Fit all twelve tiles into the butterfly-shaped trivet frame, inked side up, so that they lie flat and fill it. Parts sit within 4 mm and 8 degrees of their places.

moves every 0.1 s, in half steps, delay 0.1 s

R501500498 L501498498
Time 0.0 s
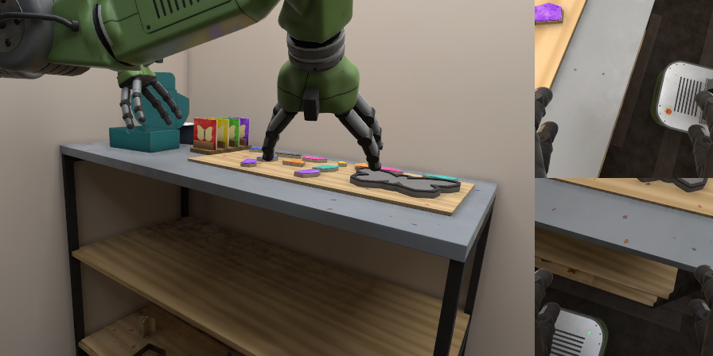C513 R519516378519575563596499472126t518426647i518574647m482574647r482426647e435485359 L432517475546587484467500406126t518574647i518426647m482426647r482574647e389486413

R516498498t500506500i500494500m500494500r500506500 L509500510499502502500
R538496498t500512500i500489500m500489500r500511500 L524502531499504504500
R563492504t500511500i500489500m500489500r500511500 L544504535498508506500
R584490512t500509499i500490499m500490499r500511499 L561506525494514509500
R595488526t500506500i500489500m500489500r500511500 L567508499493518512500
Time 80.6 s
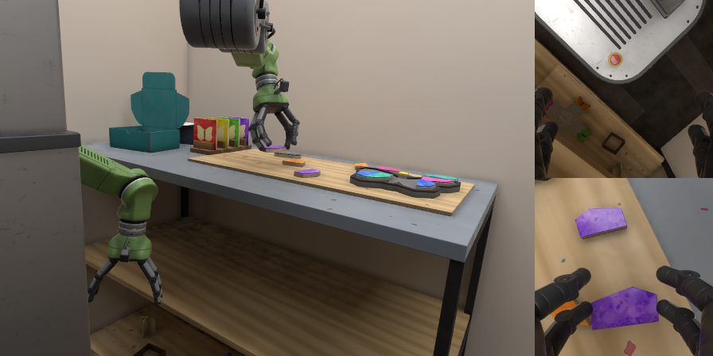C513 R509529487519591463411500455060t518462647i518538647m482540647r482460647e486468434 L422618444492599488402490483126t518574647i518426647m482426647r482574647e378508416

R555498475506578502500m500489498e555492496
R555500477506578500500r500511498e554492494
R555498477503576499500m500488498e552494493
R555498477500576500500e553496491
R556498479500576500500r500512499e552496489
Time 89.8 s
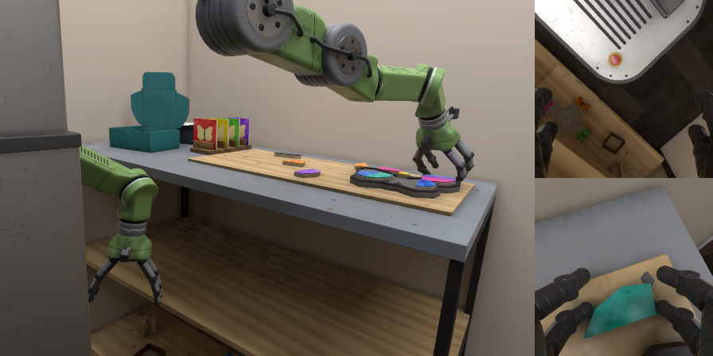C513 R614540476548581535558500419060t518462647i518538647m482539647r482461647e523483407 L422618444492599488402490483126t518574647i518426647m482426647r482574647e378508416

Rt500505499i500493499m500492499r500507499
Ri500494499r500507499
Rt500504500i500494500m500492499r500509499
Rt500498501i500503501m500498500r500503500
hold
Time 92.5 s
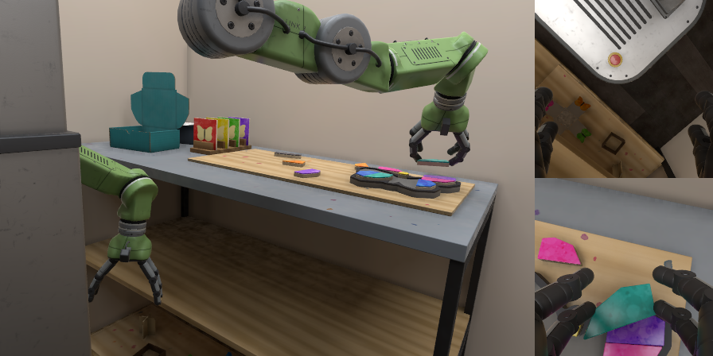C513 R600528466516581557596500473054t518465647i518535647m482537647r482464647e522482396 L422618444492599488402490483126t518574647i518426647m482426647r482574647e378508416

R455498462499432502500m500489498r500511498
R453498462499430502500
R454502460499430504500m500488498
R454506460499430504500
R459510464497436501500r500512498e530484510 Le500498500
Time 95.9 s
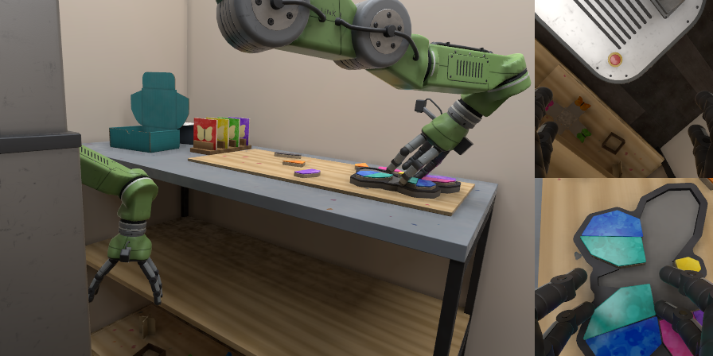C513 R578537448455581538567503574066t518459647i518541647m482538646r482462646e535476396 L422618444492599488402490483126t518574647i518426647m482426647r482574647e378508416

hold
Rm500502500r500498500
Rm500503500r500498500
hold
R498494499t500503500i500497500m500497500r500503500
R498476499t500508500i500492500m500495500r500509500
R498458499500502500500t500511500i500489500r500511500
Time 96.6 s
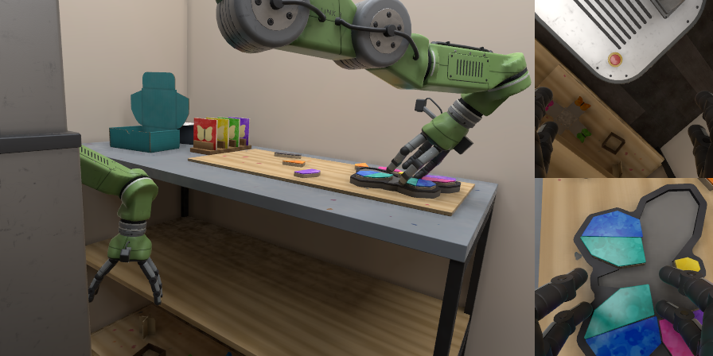C513 R578536448455581538567503574064t518460647i518540647m482538646r482461646e535475396 L422618444492599488402490483126t518574647i518426647m482426647r482574647e378508416

R491458505501510498500t500505500i500495500m500495500r500505500
R480468513501522498500t500505500i500495500m500495500r500504500
R466476525500538500500m500495500
R460480536502554501500t500504499i500494499r500505499e422536479 Le500498500
R459488548502566501500t500501500i500499500r500501500e409544479
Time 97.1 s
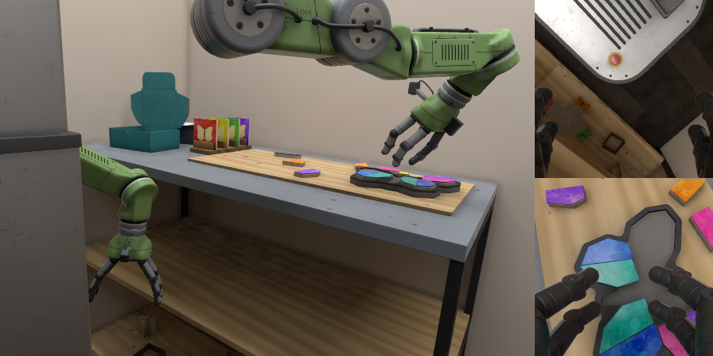C513 R574527452465582546582502557045t518470647i518531647m482531646r482470646e527475394 L422618444492599488402490483126t518574647i518426647m482426647r482574647e378508416

R463494560502574501500e408542482 Le500498500
R467496575503576499500i500501500
R469498587501576498500
R463500602501578498500
R448502606501578498500
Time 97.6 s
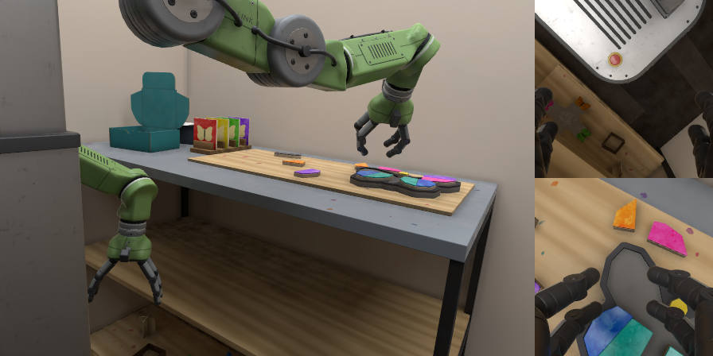C513 R566526472504582558600502491043t518471647i518529647m482530646r482471646e504484390 L422618444492599488402490483126t518574647i518426647m482426647r482574647e378508416

R408506584501578498500
R372512550501576496500
R365518497501568496500e433518462 Le500498500
R382522455501554496500e446526446 Le500496500
R414522429501538498500e462518433
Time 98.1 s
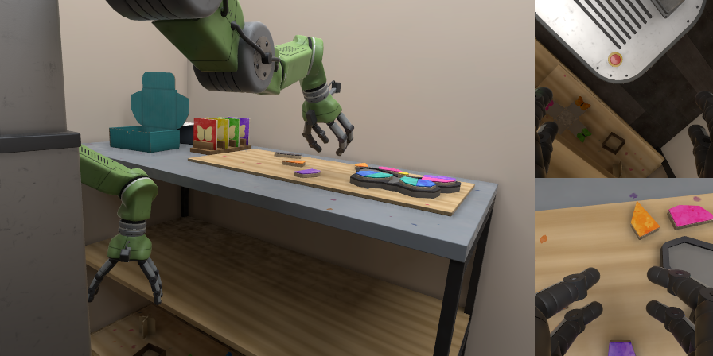C513 R539529485540581543572500431043t518471647i518529646m482530646r482470646e487487389 L422618444492599488402490483126t518574647i518426647m482426647r482574647e378508416

R446518424500524500500e475504434
R475512449499512502500e487498458
Re496500488
R501504498
hold
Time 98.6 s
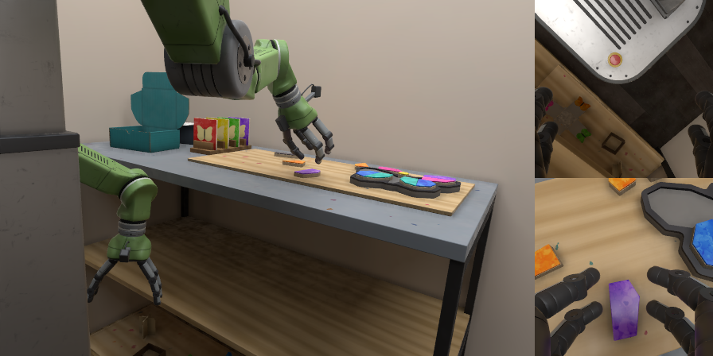C513 R529532472547580537561501421043t518471647i518529646m482530646r482470646e480489375 L422618444492599488402490483126t518574647i518426647m482426647r482574647e379507417

hold
hold
R501502496
hold
hold
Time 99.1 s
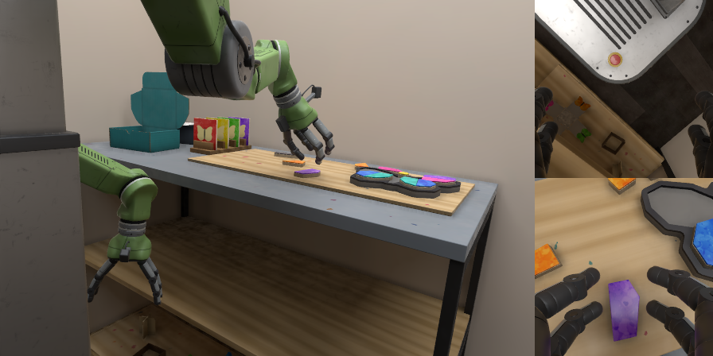C513 R529532472547581536561500421043t518471647i518529646m482530646r482470646e480489376 L422618444492599488402490483126t518574647i518426647m482426647r482574647e379507417

hold
R500520500
R500536500
R500536500498500499500
R500526500
R500514500
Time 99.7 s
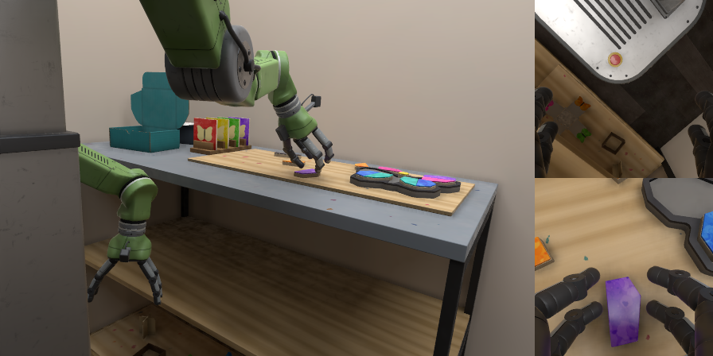C513 R529538473547581536561500421043t518471647i518529646m482530646r482470646e480491376 L422618444492599488402490483126t518574647i518426647m482426647r482574647e379507417

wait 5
R500498500
hold
hold
hold
Rt500506500i500495500m500495500r500505500
hold
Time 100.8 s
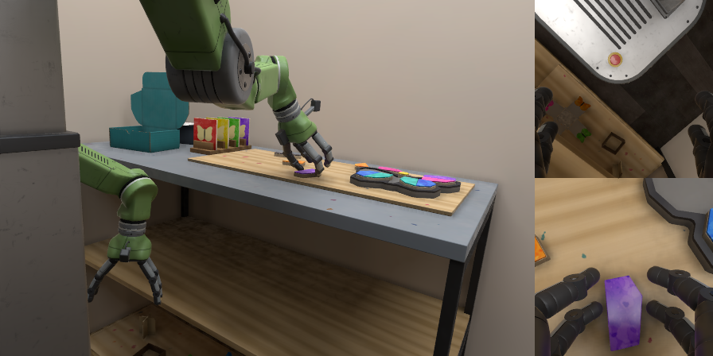C513 R530540473547581535561499421043t518471647i518529646m482530646r482470646e481491376 L422618444492599488402490483126t518574647i518426647m482426647r482574647e379507417

Rt500506500i500495500
Rt500503500i500495500m500495500r500505500
Rt500503499i500497499m500497499r500503499
Rt500505498i500494498m500493498r500507498
hold
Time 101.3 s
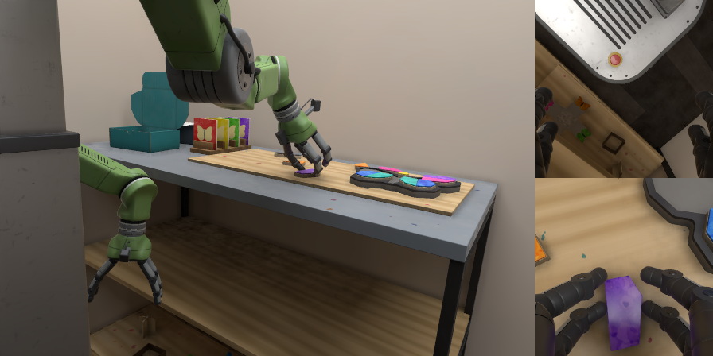C513 R530540473547581535561499421029t518478647i518523646m482525647r482475647e481491376 L422618444492599488402490483126t518574647i518426647m482426647r482574647e379507417

Rt500504499i500495499m500493498r500507498
hold
hold
Rm500493499
R500490500t500495502i500505502m500497501r500503501
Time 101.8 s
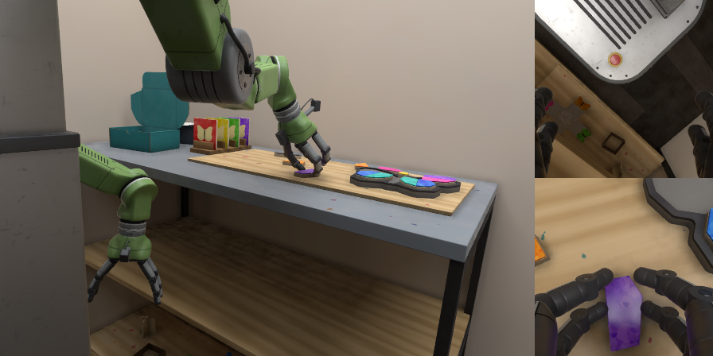C513 R530540473547581535561499421018t518483645i518517645m482524646r482476646e481491376 L422618444492599488402490483126t518574647i518426647m482426647r482574647e379507417

R500476500i500505502
R507464514500496500500m500496500r500504500
R524460538500486500500
R545462559500474500500m500495499r500505499
R568470566500460500500m500494499r500506499
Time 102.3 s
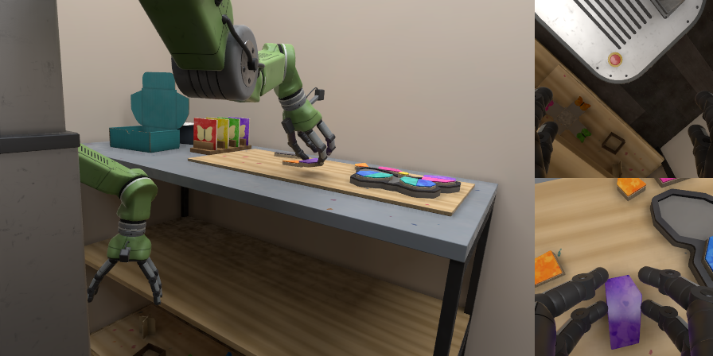C513 R533532478544581539567499425027t518479647i518521646m482524648r482476647e482490380 L422618444492599488402490483126t518574647i518426647m482426647r482574647e379507417

R585478558500446500500
R593486537500436500500m500493498r500507498
R581492507501432498500
R560494479503430499500r500507498
R542496465503430499500m500492498r500508498
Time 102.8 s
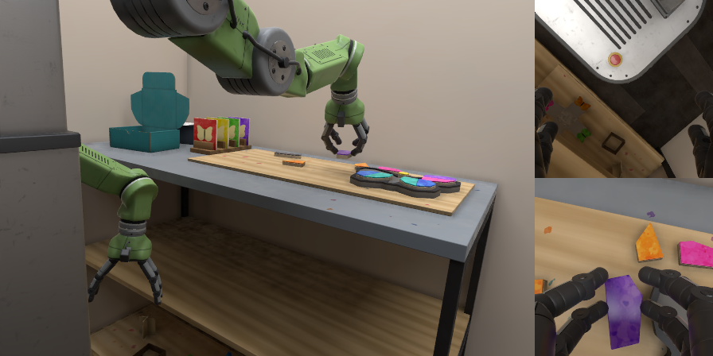C513 R554529489518581555596499471027t518479647i518521646m482524647r482476647e494488393 L422618444492599488402490483126t518574647i518426647m482426647r482574647e379507417

R534498469501432498500
R537502478501432498500m500492497
R541508489501430498500m500491497r500509498
R541512495500436500500r500509497
R537514500500446500500m500491497r500510497
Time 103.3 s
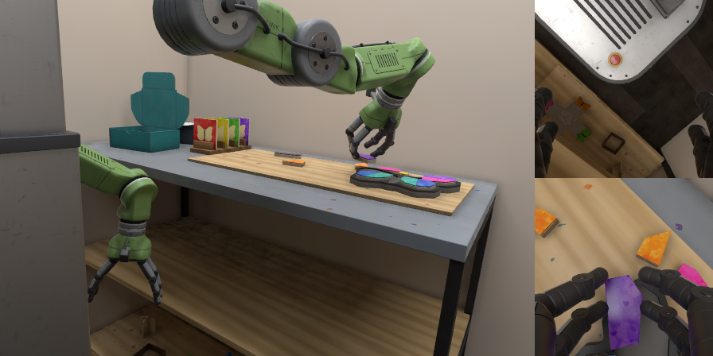C513 R563530483482581556594497534027t518479647i518522646m482523647r482476647e511483399 L422618444492599488402490483126t518574647i518426647m482426647r482574647e379507416

R529512499501460498500m500490497
R518506499501474498500r500510497
R509502499499486497500r500511497
R503500499m500489497
hold
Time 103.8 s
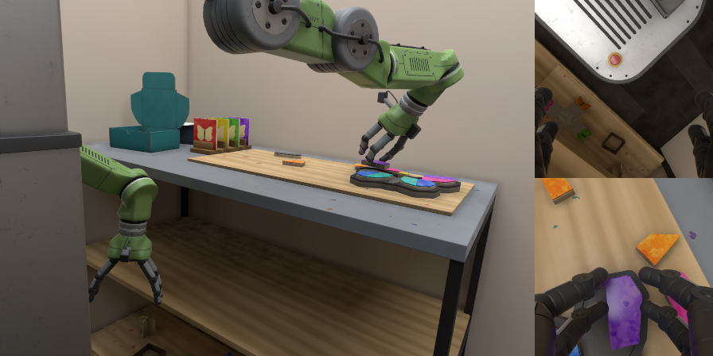C513 R569533483467581549581497559027t518479647i518521646m482524647r482477647e527477407 L422618444492599488402490483126t518574647i518426647m482426647r482574647e379507416

Rm500488497r500512496
hold
Rm500488496
Rm500487496r500512496
R496496499
Rr500513496
